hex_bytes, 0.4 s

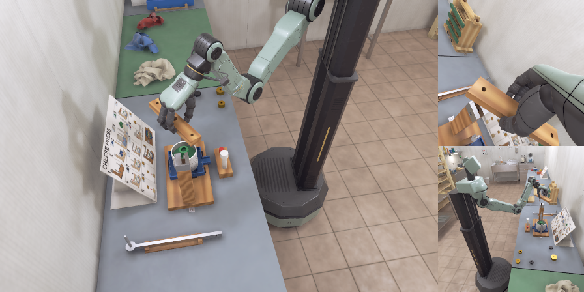R -152 712 722, -12 99 -2, -75 -10 -65, 38, tips 19 27 149, 31 83 150, 8 84 150, -14 52 67. Base. Camera 1969, -2 75 66, 100 3 0

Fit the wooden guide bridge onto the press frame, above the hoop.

548654AC5897846BA6CB7800800800800800800800800800800800800800800800
